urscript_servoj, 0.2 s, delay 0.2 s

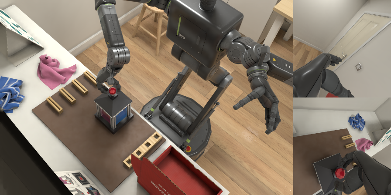R joints 121 19 -121 94 104 -78 122, 471 -81 1049, -20 28 -94, 53 -78 -34, 46, tips 15 16 124, 23 77 126, 6 77 125, -9 40 66, -21 39 60. L joints 22 99 23 136 46 -101 155, 366 460 1373, 98 11 -19, 12 -99 4, 96, tips 15 12 123, 21 -106 124, 4 -106 125, -13 -107 122, -28 -104 102. Torso joints 333. Base. Camera 969 537 2205, -42 -35 -84, -70 71 5
servoj([2.1156, 0.3233, -2.1184, 1.6440, 1.8126, -1.3686, 2.1326]) # right
rq_move(133) # right
set_thumb([0.015, 0.016, 0.124]) # right
set_index([0.023, 0.077, 0.126]) # right
set_middle([0.006, 0.077, 0.125]) # right
set_ring([-0.009, 0.040, 0.066]) # right
set_little([-0.021, 0.039, 0.060]) # right
servoj([0.3801, 1.7312, 0.3951, 2.3688, 0.8039, -1.7657, 2.7019]) # left
rq_move(0) # left
set_thumb([0.015, 0.012, 0.123]) # left
set_index([0.021, -0.106, 0.124]) # left
set_middle([0.004, -0.106, 0.125]) # left
set_ring([-0.013, -0.107, 0.122]) # left
set_little([-0.028, -0.104, 0.102]) # left
set_torso([0.333])
set_base([0.000, 0.000, 0.0000])

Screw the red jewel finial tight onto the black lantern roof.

servoj([2.0545, 0.4417, -2.0281, 1.7013, 1.6783, -1.1897, 1.2599]) # right
set_ring([-0.010, 0.040, 0.067]) # right
servoj([0.3810, 1.7291, 0.3942, 2.3682, 0.8025, -1.7660, 2.7005]) # left
set_base([0.000, 0.000, 0.0001])
